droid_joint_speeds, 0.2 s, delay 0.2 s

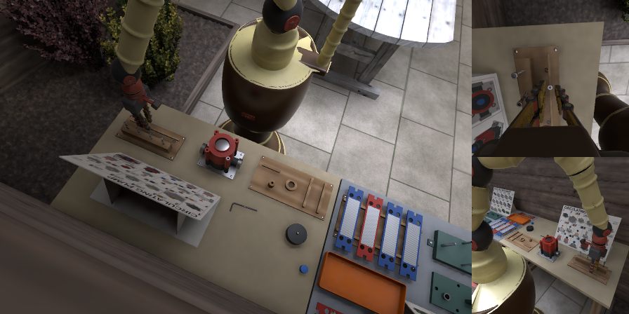R joints 41 19 42 92 0 27 49, 426 -340 852, 0 0 -100, -100 0 0, 20. Torso joints 260. Base. Camera 827 124 1756, -41 -9 -91, -39 92 8

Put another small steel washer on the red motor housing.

[0.03, 0.13, 0.02, -0.10, 0.00, -0.05, -0.03, 0.85, 0.000, 0.000, 0.000, 0.00]
